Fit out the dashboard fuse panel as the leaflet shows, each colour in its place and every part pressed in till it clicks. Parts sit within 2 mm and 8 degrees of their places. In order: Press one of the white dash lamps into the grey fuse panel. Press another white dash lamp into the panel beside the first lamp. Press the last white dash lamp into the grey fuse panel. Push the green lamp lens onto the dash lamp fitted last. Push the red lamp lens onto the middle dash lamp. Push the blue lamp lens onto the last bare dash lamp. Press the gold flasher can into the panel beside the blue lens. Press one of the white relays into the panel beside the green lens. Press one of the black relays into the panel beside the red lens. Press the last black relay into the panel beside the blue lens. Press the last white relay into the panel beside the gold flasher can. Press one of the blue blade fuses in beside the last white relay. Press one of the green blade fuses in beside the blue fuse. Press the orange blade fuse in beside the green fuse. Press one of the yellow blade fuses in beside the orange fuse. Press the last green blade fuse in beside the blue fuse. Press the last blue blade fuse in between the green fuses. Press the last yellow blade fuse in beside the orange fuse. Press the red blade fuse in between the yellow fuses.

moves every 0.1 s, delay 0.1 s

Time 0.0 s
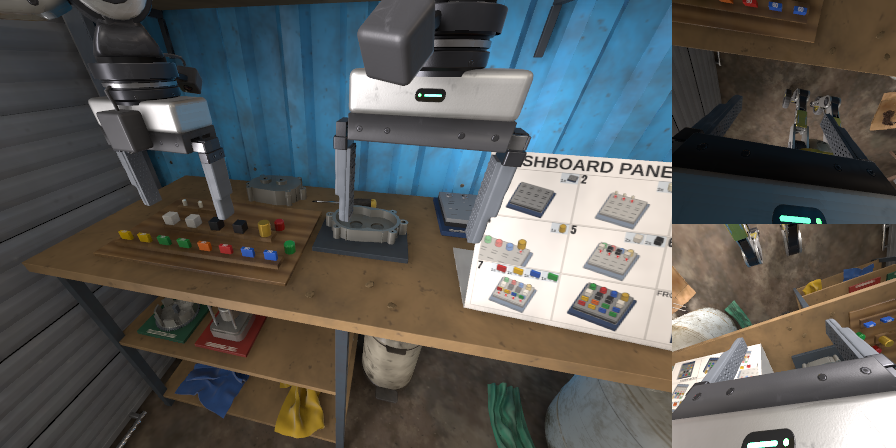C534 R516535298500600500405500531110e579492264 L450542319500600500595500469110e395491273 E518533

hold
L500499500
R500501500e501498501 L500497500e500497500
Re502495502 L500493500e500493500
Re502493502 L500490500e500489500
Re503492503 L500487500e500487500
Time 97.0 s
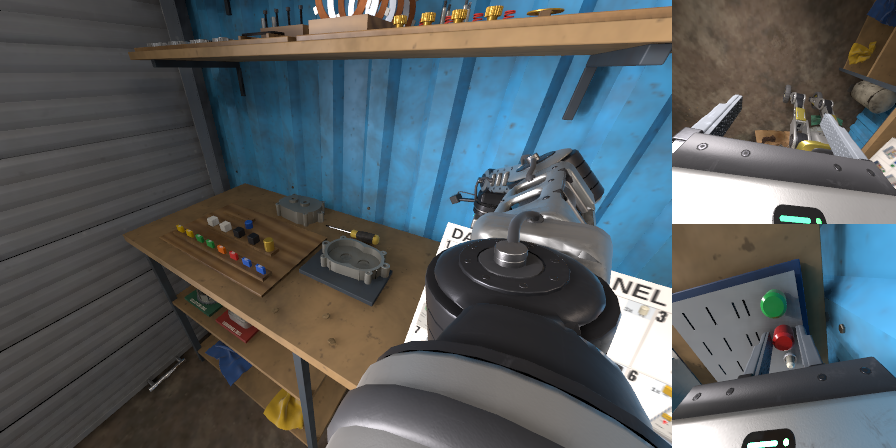C533 R600616392500600500554500584034e576537329 L395542201500600500553500585110e426491136 E442532

R500495500
R500488500
R498478499
R494467498
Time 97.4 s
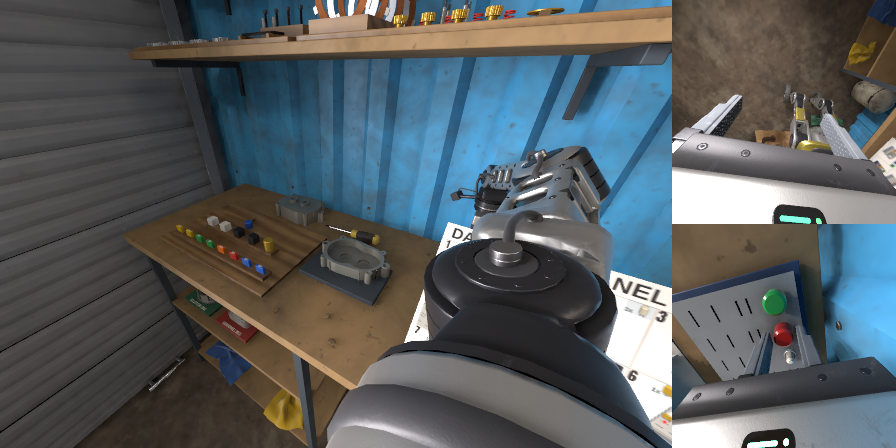C533 R600611392500600500554500584034e578534327 L395542201500600500553500585110e426491136 E442532

R481466497500501500500
R464472496500503500500
R452480497500504500500
R447486500500505500500
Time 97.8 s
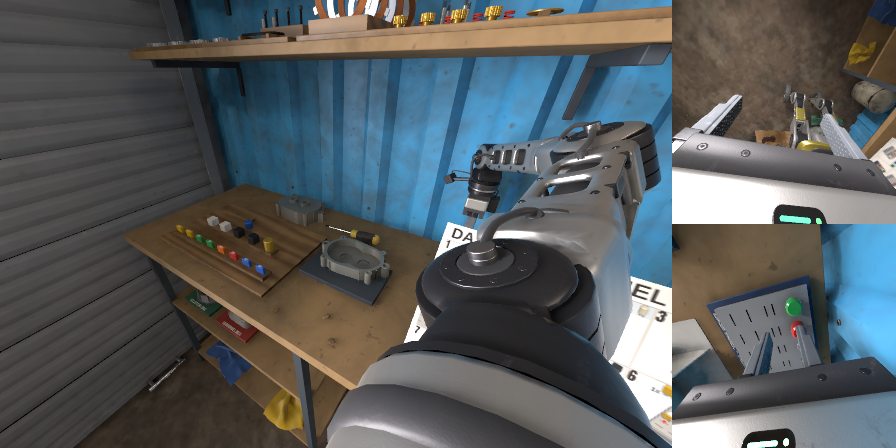C533 R589599391501600500557499582034e581526322 L395542201500600500553500585110e426491136 E442532

R446492502499505501500e496497503
R445495503499504501500e494503507
R445497505500504501500
R446498505500504500500
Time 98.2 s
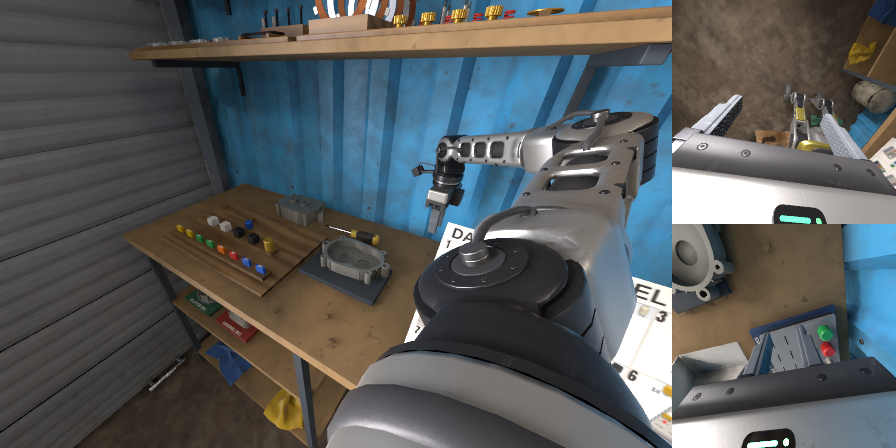C533 R562595392500600500563500578034e579524324 L395542201500600500553500585110e426491136 E442532

R446499505500504500500
R445500506500505500500
R445501506500505500500
R446502506500504500500
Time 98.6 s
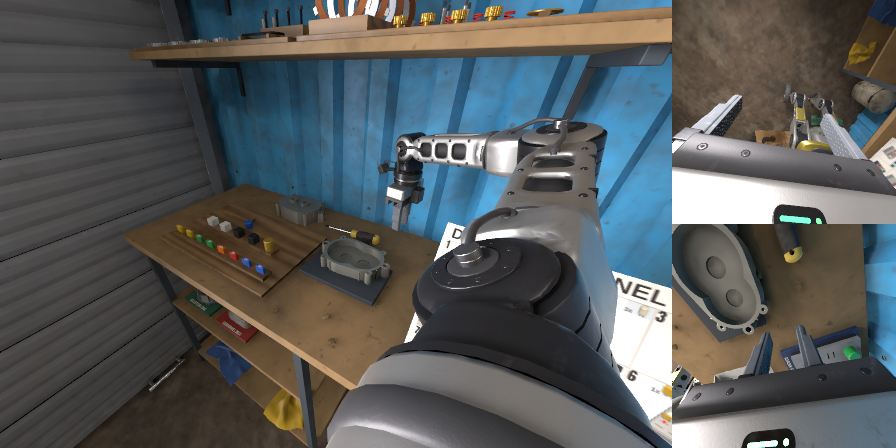C533 R541595394501600500567500574034e574527330 L395542201500600500553500585110e426491136 E442532

R446502506500504501500
R445503505500504501500
R445503505500504500500
R446503505500504500500
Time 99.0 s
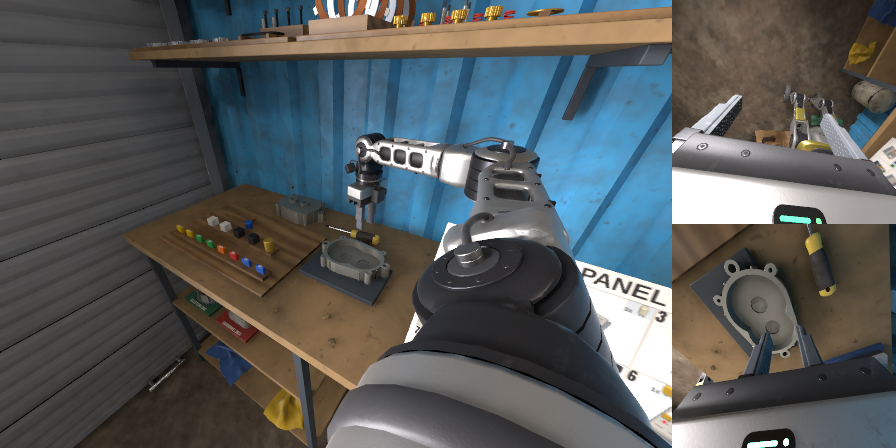C533 R517596397500600500572500570034e562536338 L395542201500600500553500585110e426491136 E442532

R446504505500504500500
R446504505500504500500e455515512
R452504504501504500500
R464503503501505500500
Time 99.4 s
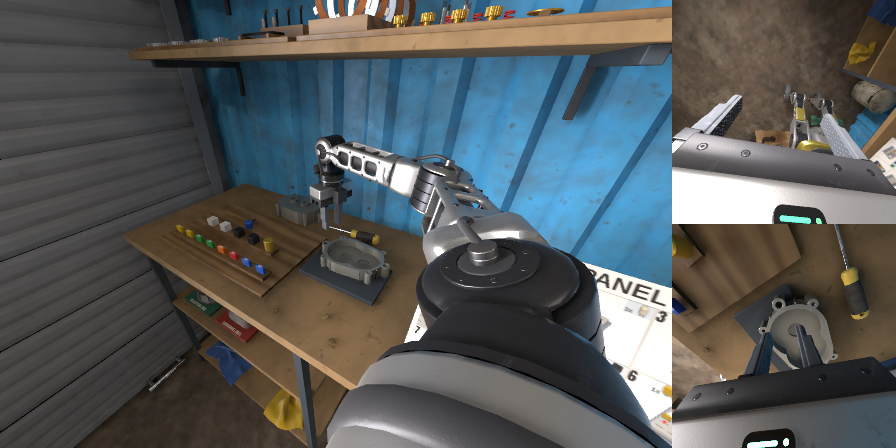C533 R494598399500600499576500565034e544545345 L395542201500600500553500585110e427491136 E442532

R476503502
R483501502
R489501501
R495500500500500500500
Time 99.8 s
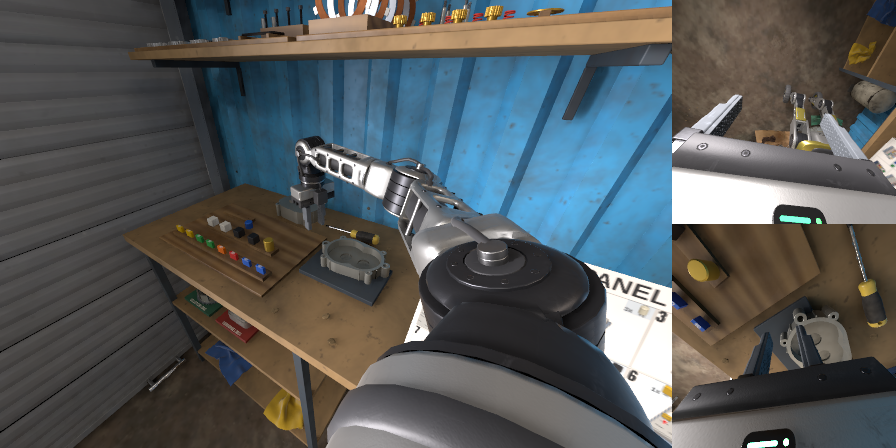C533 R484598400500600500578500562034e532547346 L395542201500600500553500585110e426491136 E442532

hold
hold
hold
B503500500
B512500500
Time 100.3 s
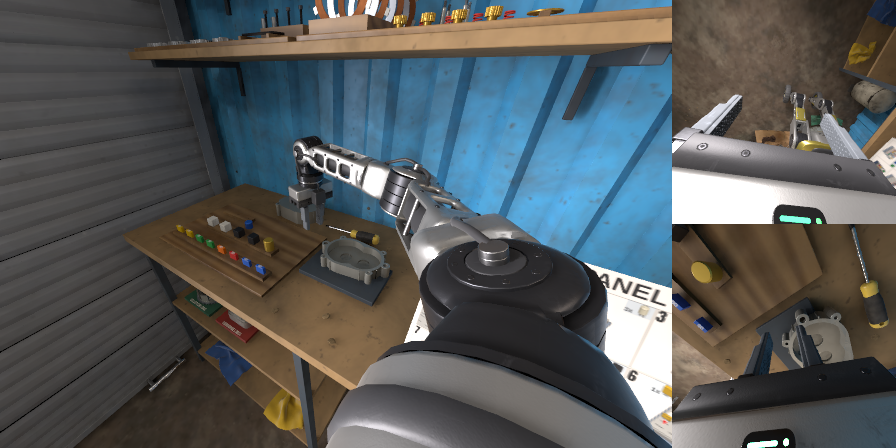C533 R483598400500600500579500562034e531548347 L395542201500600500553500585110e426491136 E442532

B524500500
B536500500
B546500499
B554500499
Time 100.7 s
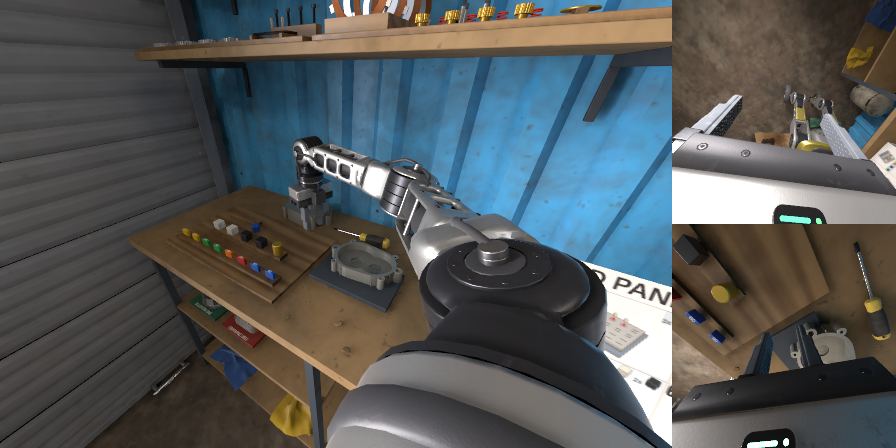C533 R483598400500600500579500562034e531548347 L395542201500600500553500585110e426491136 E442532

B559500500
B563500500
B565500499
B564500499
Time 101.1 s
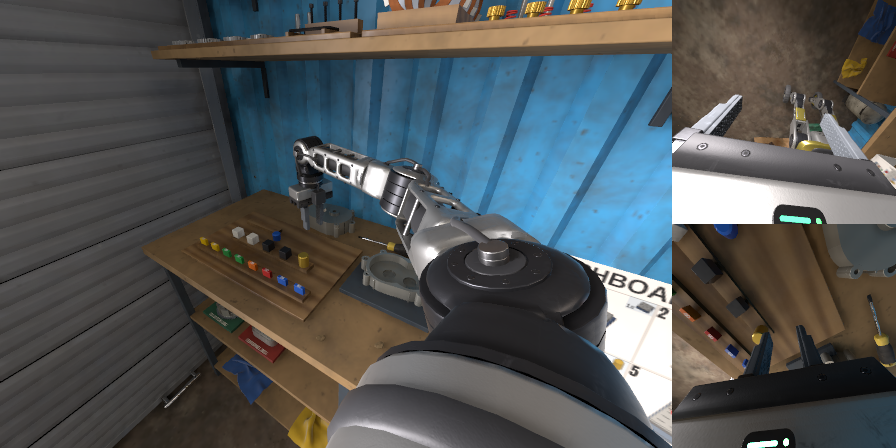C533 R483598400500600500579500562034e534548345 L395542201500600500553500585110e430491134 E442532

B561500500
R501500500 B555500500
B548500499
B538500499
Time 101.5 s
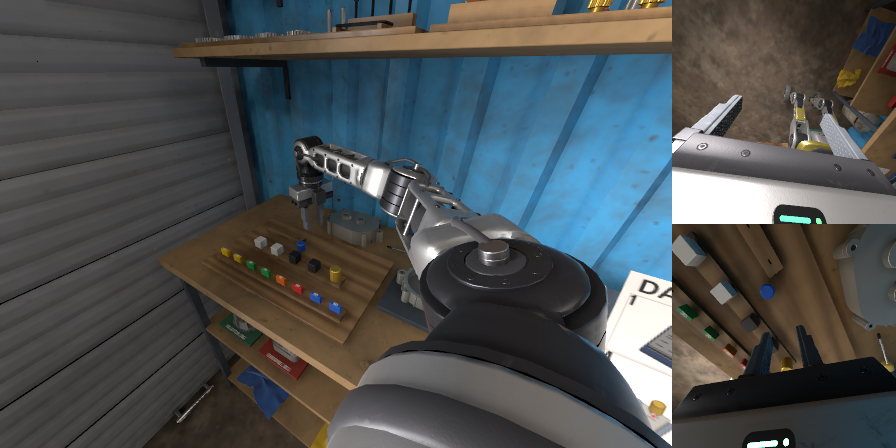C533 R483599400500600500579500562034e534548345 L395542201500600500553500585110e429491135 E442532

B528500500
B517500500
hold
hold
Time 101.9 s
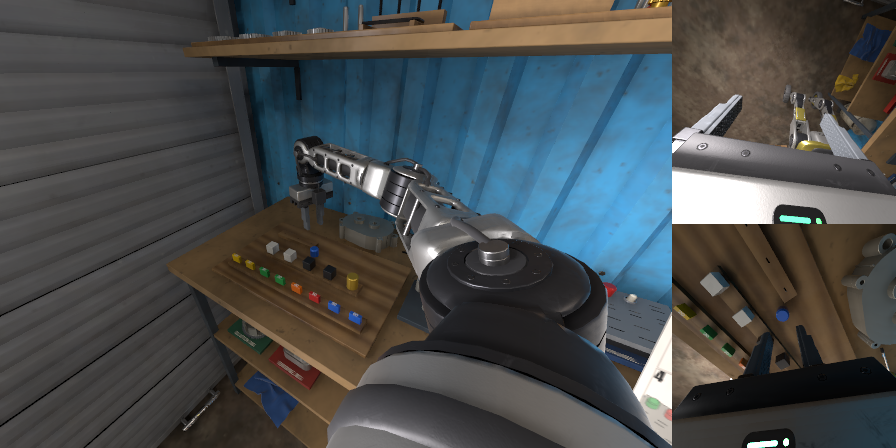C533 R483599400500600500579500562034e532548346 L395542201500600500553500585110e427491136 E442532

hold
hold
hold
hold
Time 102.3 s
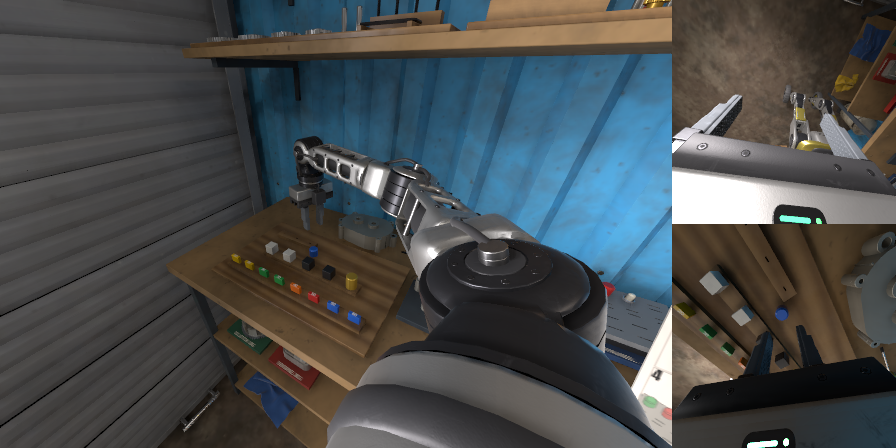C533 R483599400500600500579500562034e531548346 L395542201500600500553500585110e427491136 E442532

hold
R498506500
R496515500
R496527500
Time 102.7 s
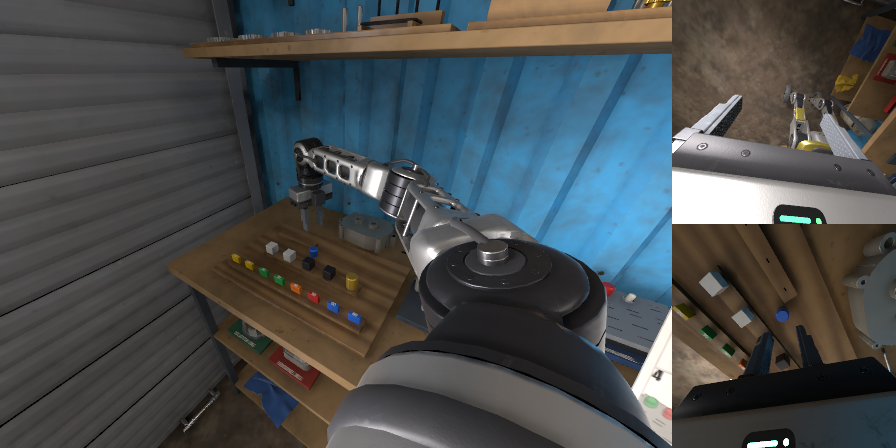C533 R483601400500600500579500562034e531548347 L395542201500600500553500585110e426491136 E442532

R496535500
R497532500
R499522500
R500512500
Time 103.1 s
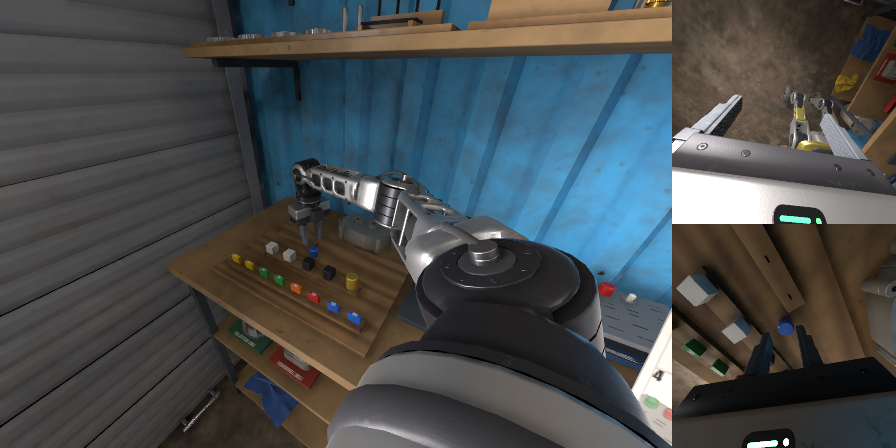C533 R481614400500600500579500562034e528553346 L395542201500600500553500585110e427491136 E442532

R501505500
R500502500
hold
hold
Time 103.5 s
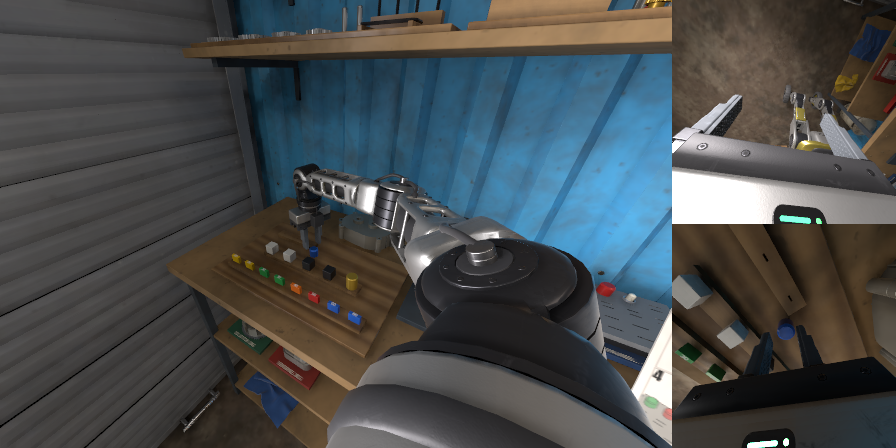C533 R481616400500600500579500562034e528554346 L395542201500600500553500585110e426491136 E442532

hold
R501502499500493500504
R503506499500487500500
R503513499500485500500
R502517499500485500500
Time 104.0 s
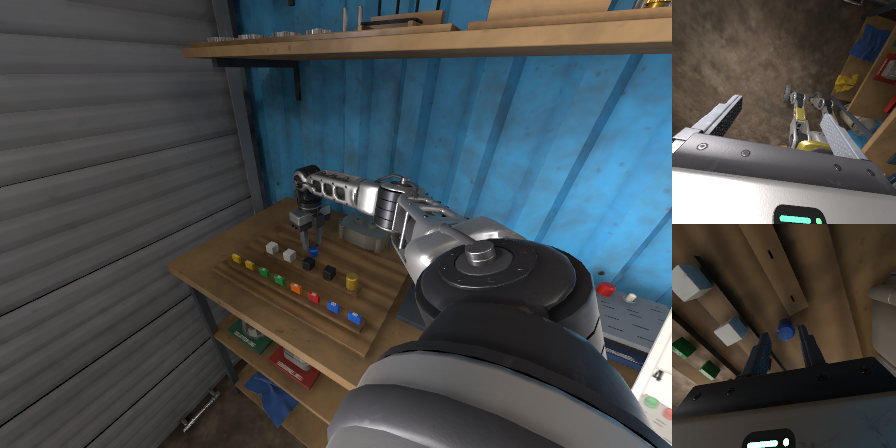C533 R482617400500600500572500569038e528554345 L395542201500600500553500585110e426491136 E442532

R501515500500485500500
R500510500500486500500
R500506500500491500500
hold
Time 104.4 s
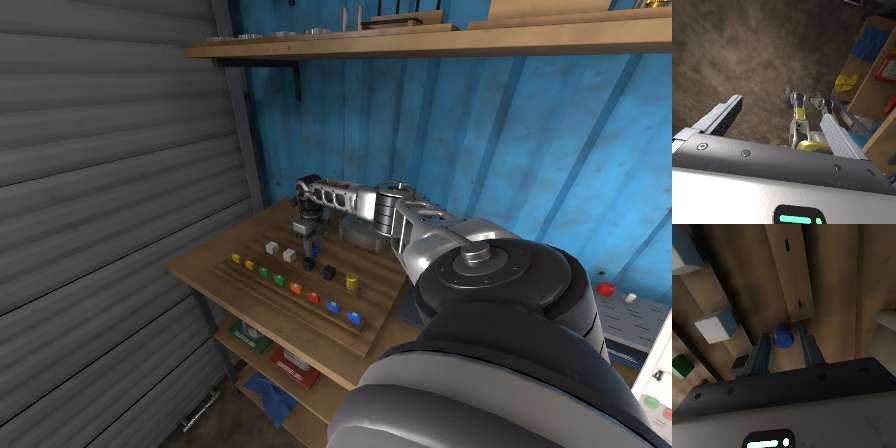C533 R482624400500600500553500585038e527556345 L395542201500600500553500585110e426491136 E442532

R500500500
R500500500500500500462
R500500500
hold
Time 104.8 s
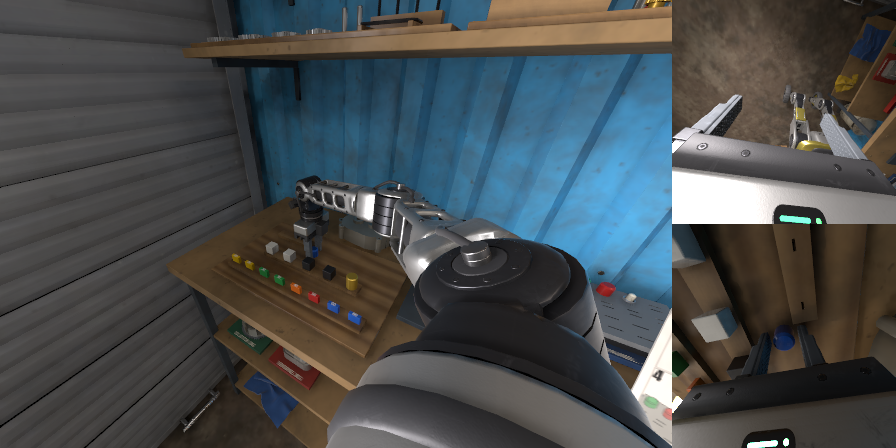C533 R482624400500600500552500585026e527556345 L395542201500600500553500585110e426491136 E442532

hold
R500499500
R501494500
R505488499
R517484499
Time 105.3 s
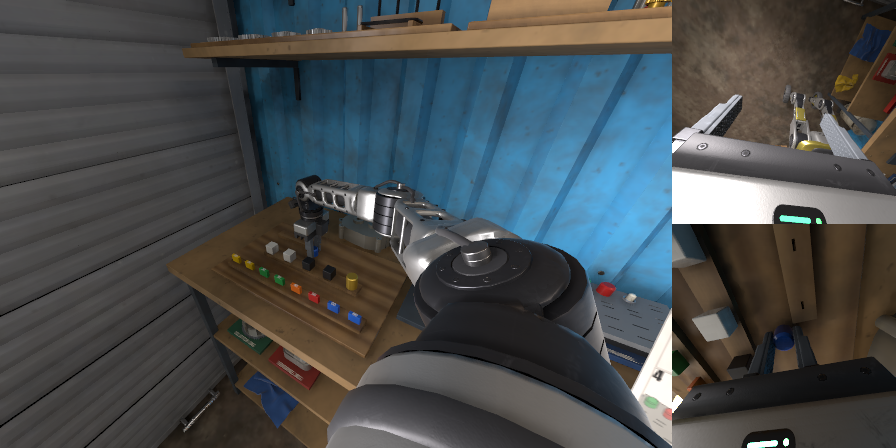C533 R483623400501600500552500585026e528556345 L395542201500600500553500585110e427491136 E442532

R530483498
R541484498
R547485497
R550486497
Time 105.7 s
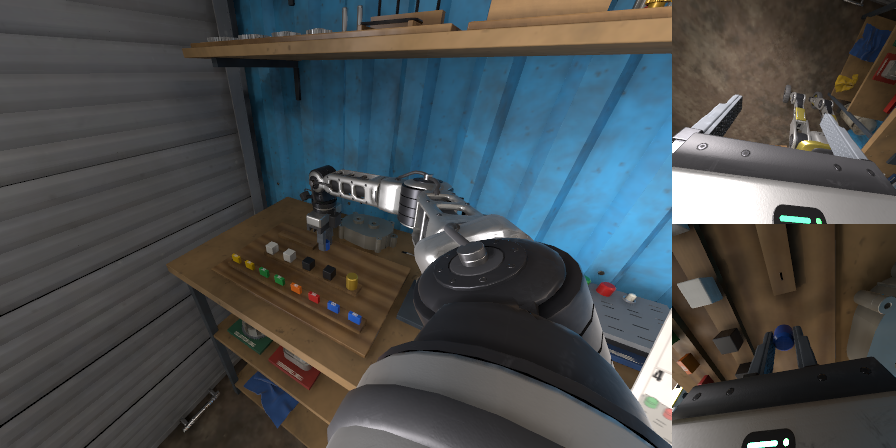C533 R494616399500600500552499585026e541551345 L395542201500600500553500585110e426491136 E442532

R550488497
R550489497500501500500
R551490497
R551490497
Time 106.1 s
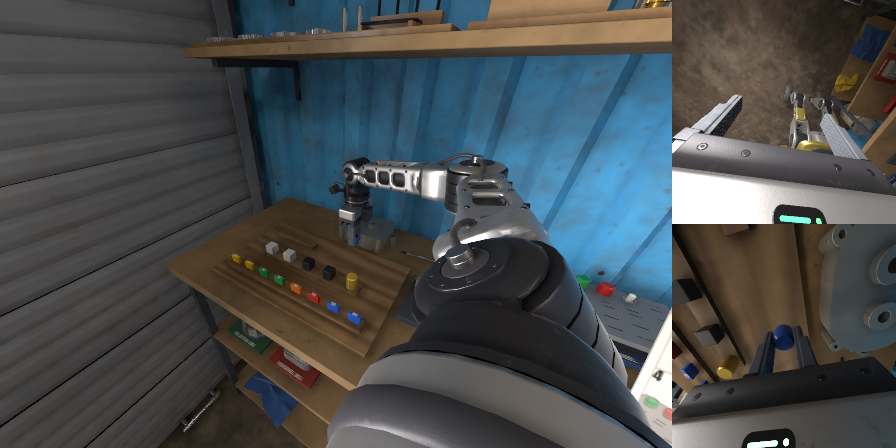C533 R519610397500600500553499585026e561538339 L395542201500600500553500585110e426491136 E442532

R551490496
R551491497
R551491497
R550491497499501500500
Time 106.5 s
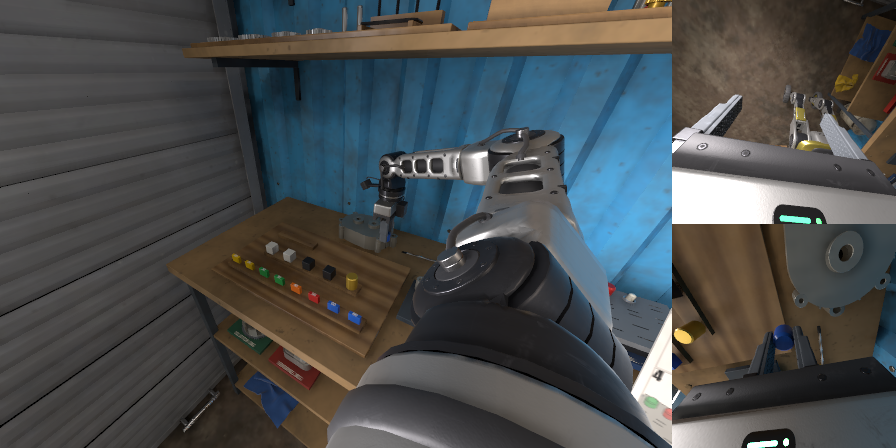C533 R541606396500600500553500585026e570527332 L395542201500600500553500585110e426491136 E442532

R551492497e513487487
R551492497e513491487
R551492497
R551493497
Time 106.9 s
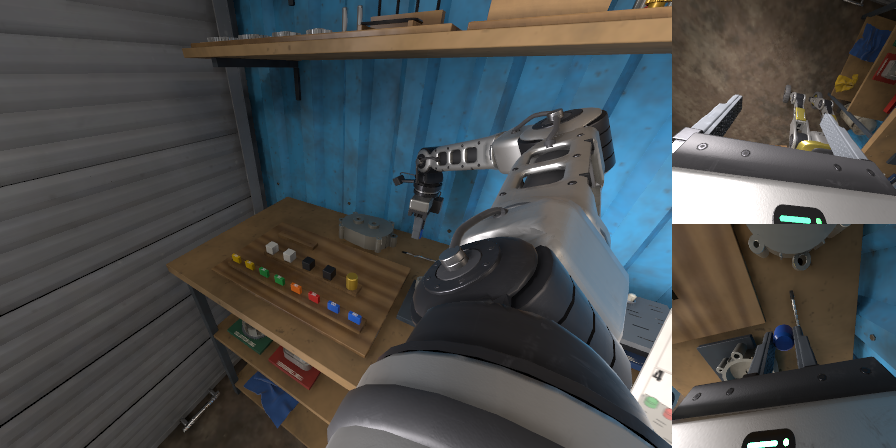C533 R564602394500600500554500584026e576523327 L395542201500600500553500585110e426491136 E442532

R549493497
R540494498
R529496498
R520497499
